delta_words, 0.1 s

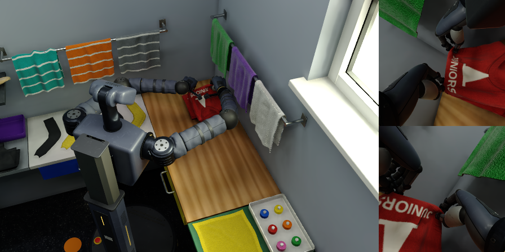R 123 1440 1689, -20 77 60, -10 -63 77, 1, tips 19 39 124, 20 56 126, 6 54 127, -13 47 122, -28 49 109. L -4 1441 1646, -12 92 38, -52 27 -81, 0, tips 13 -49 121, 23 -56 127, 2 -47 124, -13 -47 122, -28 -49 110. Base. Camera 2397, 0 73 69, 100 1 0

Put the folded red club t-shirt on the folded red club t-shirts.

R left 5 down 2 away 12 tipnear 1 close 1t502538478i500475488m499485492r500500500l500500500 L left 7 down 1 away 12t507472482i496525488m503507496l500500500 B500500500
